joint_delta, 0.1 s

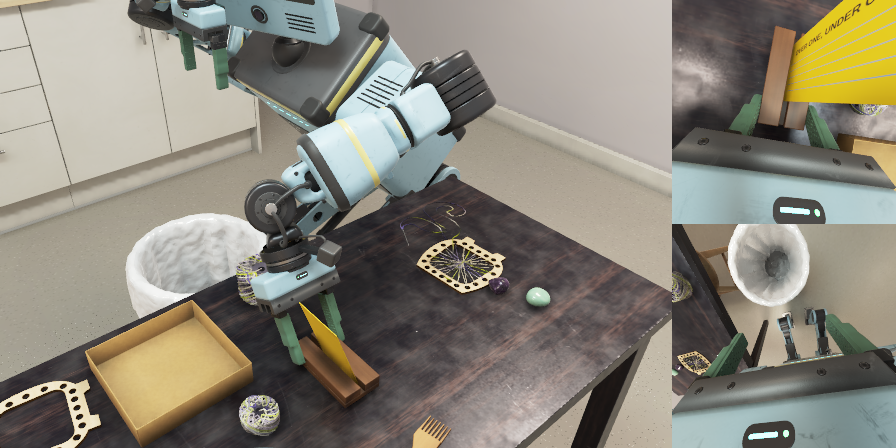R joints 166 -3 -69 72 -61 115 -92, 428 62 257, 0 0 -100, 0 -100 0, 110. L joints 14 132 13 98 96 -77 116, 541 543 26, 0 50 -87, 100 -1 0, 59. Torso joints 141. Camera 891 1022 644, -51 -64 -57, -78 62 0

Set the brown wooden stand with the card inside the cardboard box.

L524500507497504490455491
